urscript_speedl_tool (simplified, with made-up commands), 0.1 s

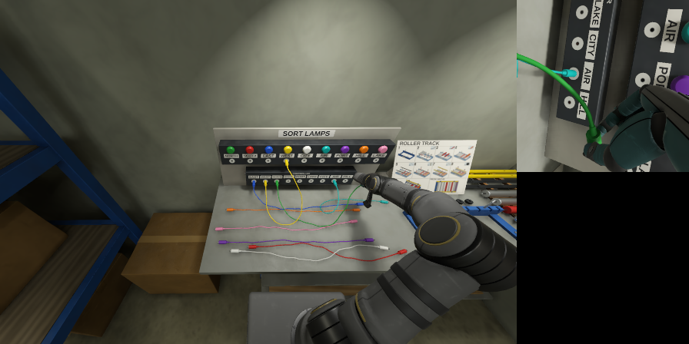R 465 543 536, 63 70 33, -47 0 89, 2, tips 13 29 104, 13 50 105, 5 38 52. Base. Head 0 42. Camera 741, 0 66 75, 100 0 0

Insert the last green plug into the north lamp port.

speedl(in_tool([0.062, 0.178, -0.162, -0.25, 0.04, -0.35]), a=5)
rq_move(255)
set_thumb([0.000, 0.000, 0.000])
set_index([0.000, 0.000, 0.000])
set_middle([0.000, 0.000, 0.000])
set_base([0.000, 0.000, 0.00])
set_head([0.00, 0.00])
